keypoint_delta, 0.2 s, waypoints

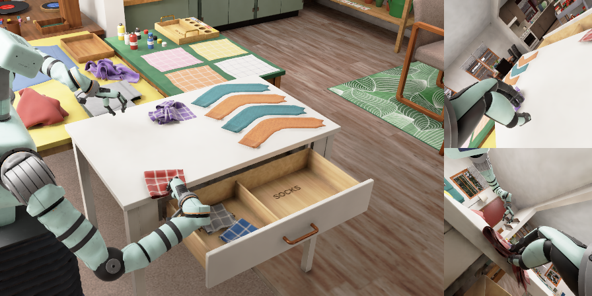R -149 992 1256, -32 65 69, -27 -76 59, 0, tips 14 32 105, 23 42 105, 3 39 105. L -377 892 1600, 25 96 8, -92 26 -30, 23, tips 13 -22 105, 18 -57 105, 3 -57 105. Base. Camera 1853, 1 55 84, 100 -2 0

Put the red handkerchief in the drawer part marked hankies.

R500482498505507494505508495t501519492i493488495m501495497 L500500500505499501496501498t500500500i500500500m500499500 B500500500
